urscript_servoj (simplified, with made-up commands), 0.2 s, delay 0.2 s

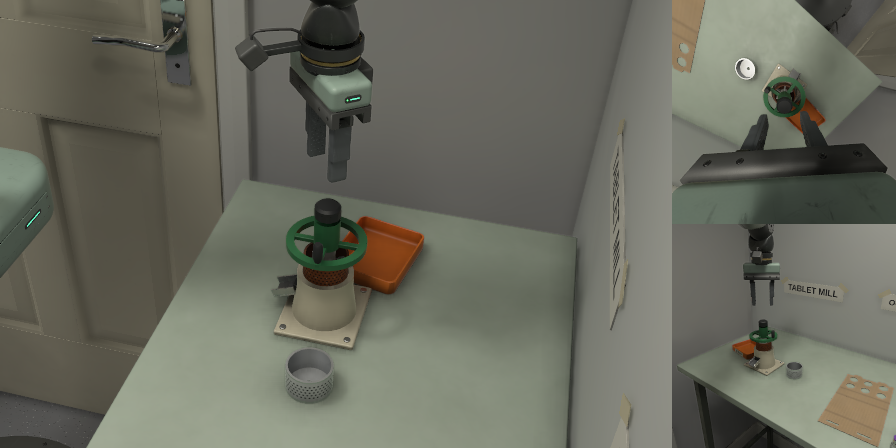R joints -8 24 1 88 -1 68 149, 571 78 246, 0 0 -100, -64 77 0, 46. Torso joints 537. Camera 770 -739 806, -17 77 -62, 97 25 4
servoj([-0.1318, 0.4203, 0.0182, 1.5352, -0.0090, 1.1890, 2.5990])
rq_move(149)
set_torso([0.537])

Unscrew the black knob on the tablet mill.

servoj([-0.1358, 0.4277, 0.0159, 1.5513, -0.0083, 1.1657, 2.6096])
